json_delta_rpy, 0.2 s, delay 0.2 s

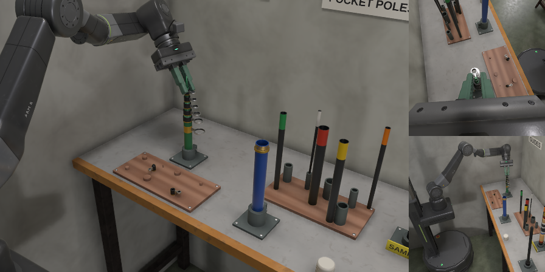R 706 -55 232, -20 -58 -79, -95 32 0, 14. Camera -179 -658 691, 74 46 -49, 52 -85 0

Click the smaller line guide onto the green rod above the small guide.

{"arm": {"position": {"x": -0.7, "y": 0.7, "z": 0.0}, "grip": 0.24}}
